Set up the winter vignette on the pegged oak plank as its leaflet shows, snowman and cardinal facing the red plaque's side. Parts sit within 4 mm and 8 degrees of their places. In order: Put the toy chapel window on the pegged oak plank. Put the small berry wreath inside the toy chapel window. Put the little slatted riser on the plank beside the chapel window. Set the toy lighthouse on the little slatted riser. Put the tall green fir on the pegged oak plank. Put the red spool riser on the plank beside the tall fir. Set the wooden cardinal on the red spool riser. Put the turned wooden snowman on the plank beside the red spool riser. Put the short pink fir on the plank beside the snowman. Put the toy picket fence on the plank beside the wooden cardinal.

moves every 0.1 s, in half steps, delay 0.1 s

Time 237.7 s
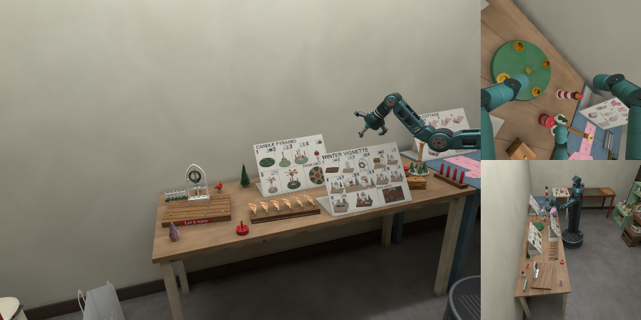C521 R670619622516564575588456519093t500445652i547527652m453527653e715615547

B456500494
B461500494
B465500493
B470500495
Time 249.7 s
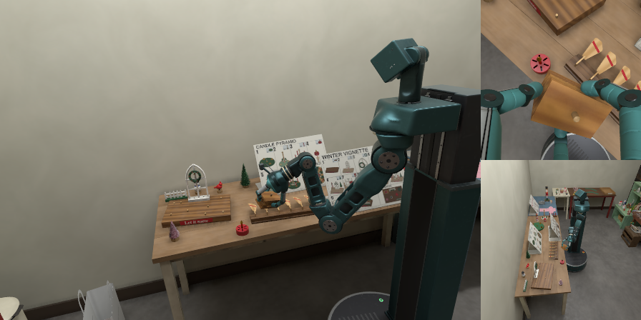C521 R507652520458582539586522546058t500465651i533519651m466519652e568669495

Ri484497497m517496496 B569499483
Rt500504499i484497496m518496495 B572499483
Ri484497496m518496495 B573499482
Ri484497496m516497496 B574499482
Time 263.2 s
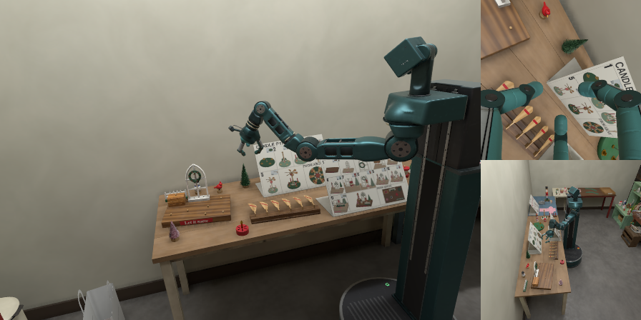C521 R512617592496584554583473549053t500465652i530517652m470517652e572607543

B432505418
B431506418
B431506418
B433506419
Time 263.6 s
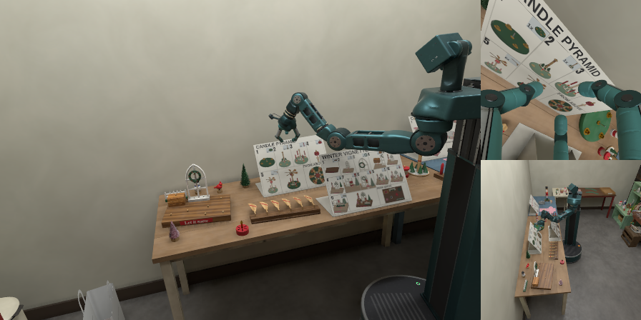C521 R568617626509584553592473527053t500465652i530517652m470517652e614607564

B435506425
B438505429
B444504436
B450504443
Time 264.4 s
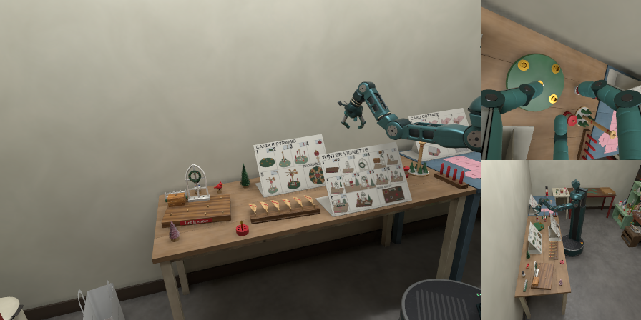C521 R659616648527584547596473494053t500465652i530517652m470517652e681607575

R492502500 B490501491
R492502500
hold
hold
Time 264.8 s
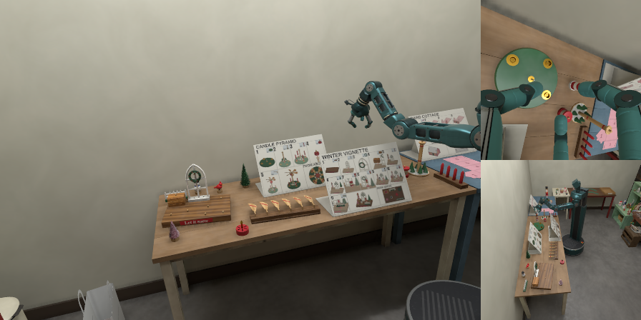C521 R662617648527584547596473493053t500465652i530517652m470517652e683607574

hold
hold
hold
hold
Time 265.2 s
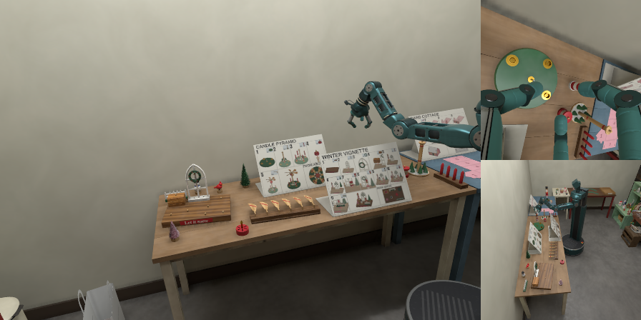C521 R663617648528584547596473492053t500465652i530517652m470517652e684607574

hold
R528506507500502500500
R560514516500506500500
R587526525500512500500
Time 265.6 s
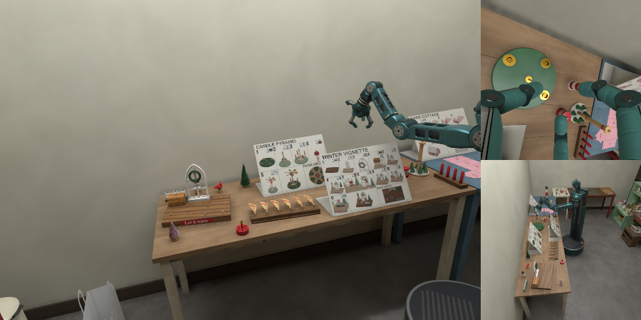C521 R668618650529584546596473490053t500465652i530517652m470517652e687609575

R603534529500516500500
R607546527500520500500
R605556523500522500500
R598566519500522500500
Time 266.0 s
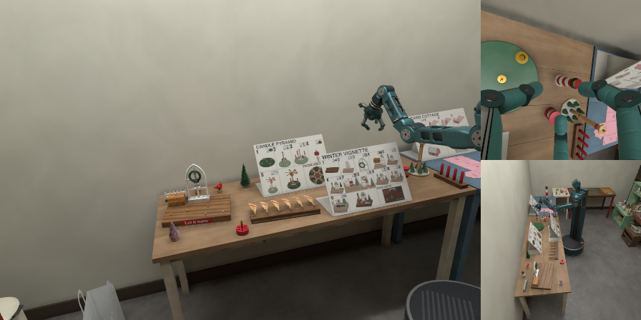C521 R691628655534584542594473477053t500465652i530517652m470517652e699617578

R592574517500522500500
R586580514500518498500
R576580514500514498500
R558568514502510500500
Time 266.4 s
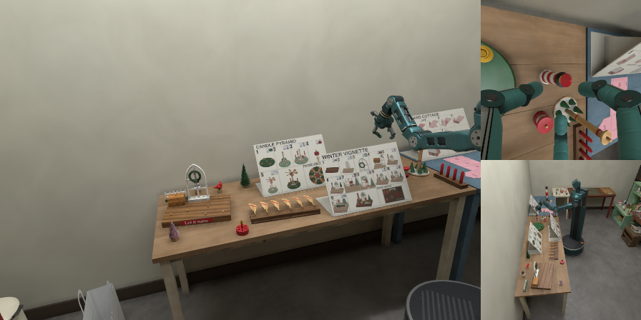C521 R709644658540584536589472465053t500465652i530517652m470517652e709627576

R538550511
R518526507
hold
hold
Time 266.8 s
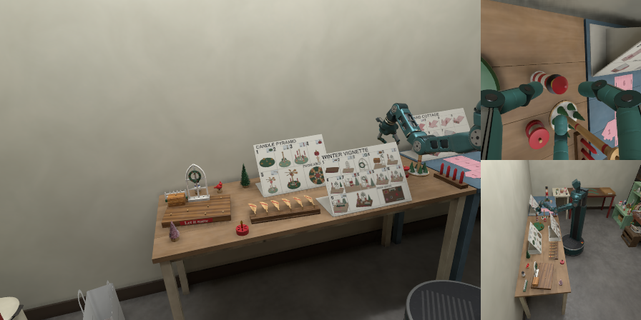C521 R715651660541584536589473463053t500465652i530517652m470517652e712630575

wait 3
R498498500
hold
R498500500
hold
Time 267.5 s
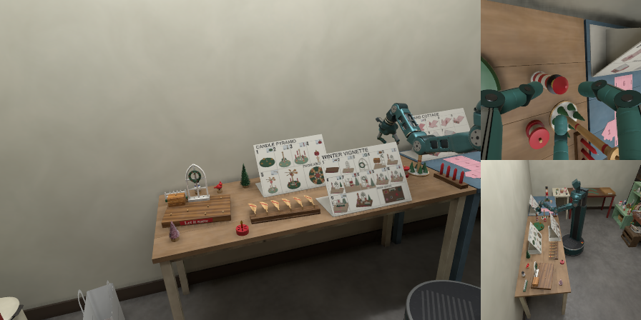C521 R714651660541584536589473463053t500465652i530517652m470517652e711630575

hold
R510520508
R520538515498502500500
R522542517
R518534515500500500500t500503500i498499500m502499500
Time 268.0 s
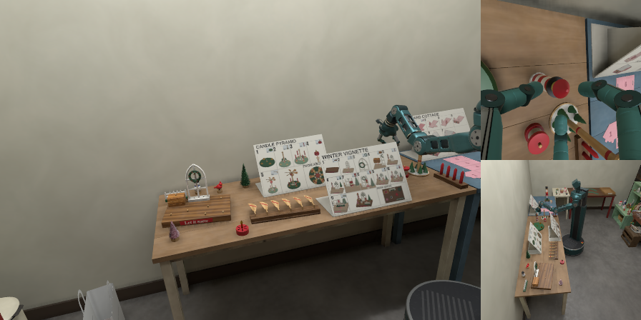C521 R717656662541584535588472462053t500465652i530517652m470517652e713630575

R514526510t500505500i497498500m504498500
R510518506
R504508504t500504500i497498500m503498500
Rt500503499i496498499m504498499
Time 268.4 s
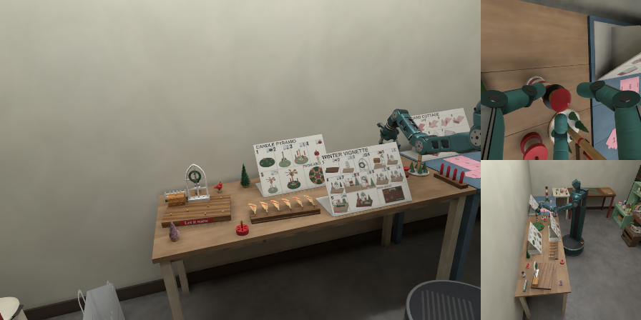C521 R719661664541584535589473463045t500470652i527516652m474515652e714630575

R500500500t500501500i499500500m501499500
Rt500502499i498499499m503498499
Rt500506498i493496498m507496497
Rt500504501i497499501m503498501
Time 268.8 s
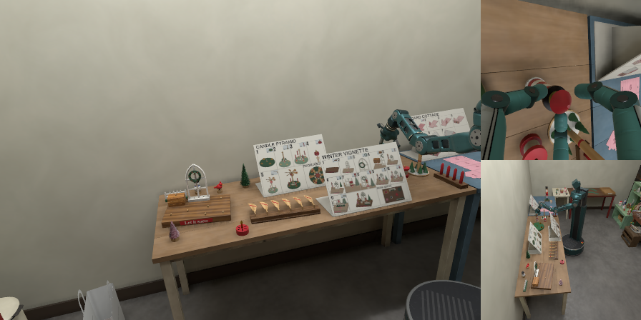C521 R719661664541584535589473463037t500473651i524514651m478513651e714631575

Rt500502501m502499501
Rt500501502i499499502m496502502
Rt500504500i497498500
Rt500505500i496498500
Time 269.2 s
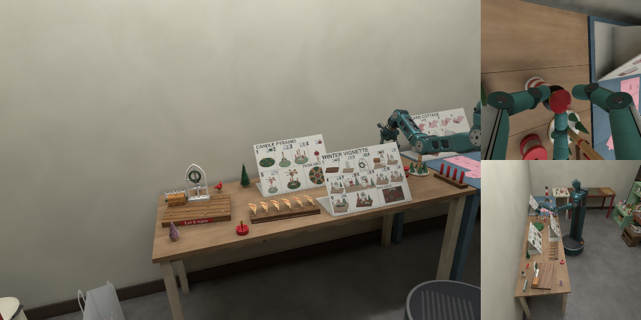C521 R719661664541584535589473463033t500477653i521512653m477513652e714631575

Rt500505500i496497500
Rt500505500i496498500
Rt500505500i496497500
Rt500502499i497498499m504498499
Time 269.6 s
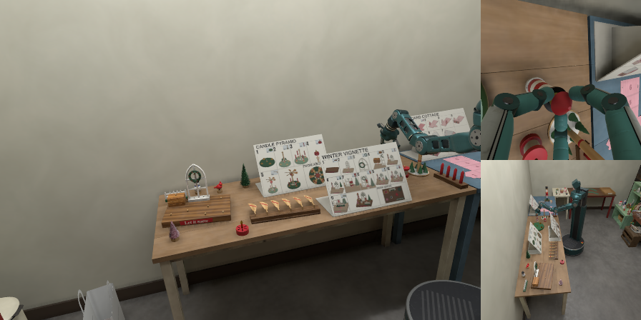C521 R719661664541584536589473463028t500482653i517510653m476514653e714631575

Rt500505497i493496496m509495497
Rt500508495i489494493m513492494
Ri489494494
hold
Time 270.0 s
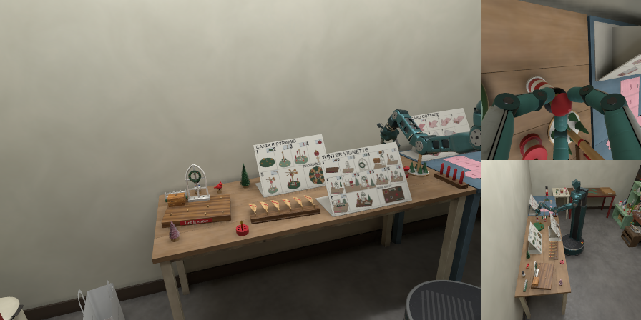C521 R719661664541584535589473463026t500482652i516509652m476514653e714630575

hold
hold
hold
R502500502
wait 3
R490474498
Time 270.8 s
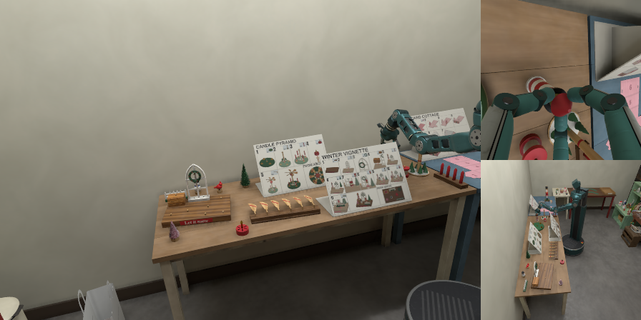C521 R719661664541584535589473463026t500482652i516509652m476514653e715630575

R474444495
R446422492500494500500t500509496m514492494
R422416486500486500500i492495496m509495497
R404422483500480500500t500507497i490494495m511494496
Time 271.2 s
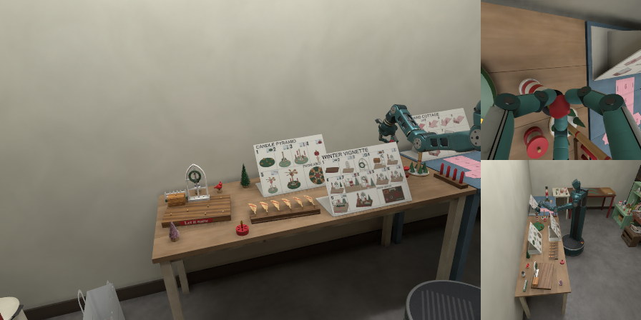C521 R714652664540584536589473464020t500484651i513508650m480512651e711626577

R397430481498478500500t500509496i489493494m512493495
R395436479498476500500i488493493m513492494
R397438477498474500500
R397438473498472500500
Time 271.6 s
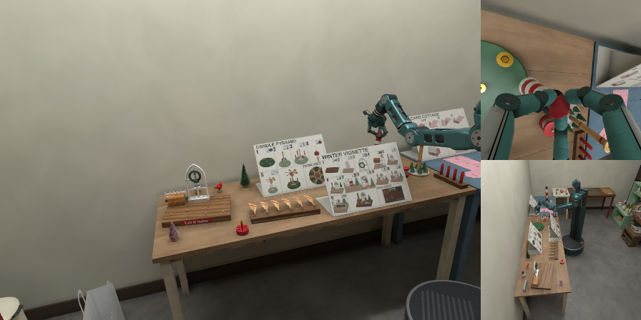C521 R689635659533584542594472481019t500485651i513507650m480512651e698616578

R397438467498472500500
R397438463498472500500
R397438463498470500500
R399438461498472498500
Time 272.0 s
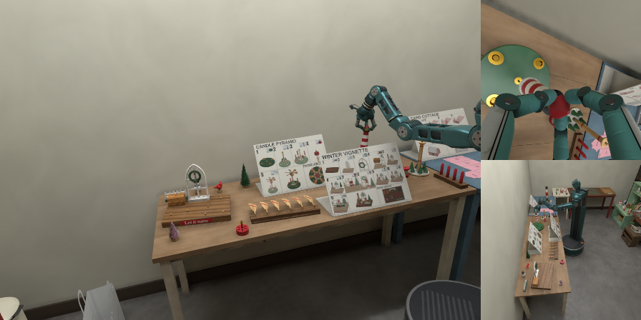C521 R667621652524585547596472502019t500485651i513507650m480512651e687606576

R401438459498474500500
R401438457498476500500
R403440457498478500500
R411444461500482500500
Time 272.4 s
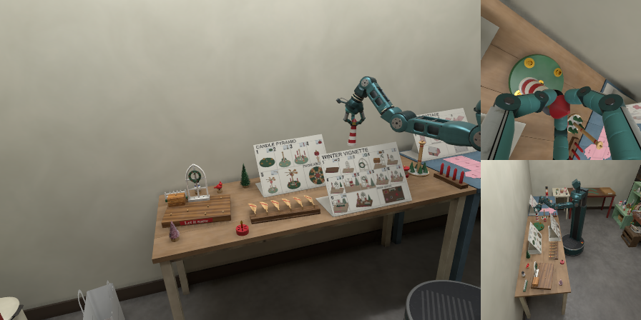C521 R645608644516585550594471520019t500485651i513507650m480512651e677592571

R427454466500486500500
R459472481
R486490494
hold
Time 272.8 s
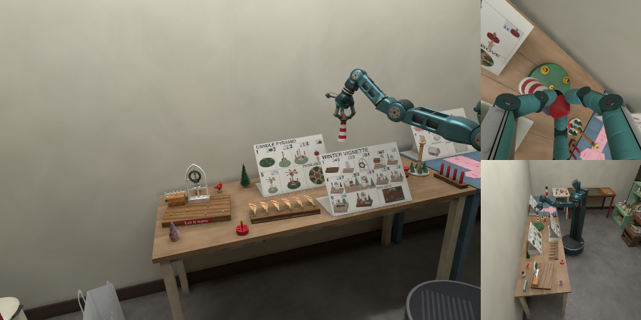C521 R632600638512585551591471528019t500485651i513507650m480512651e672582567

hold
hold
B500500501
B505500506
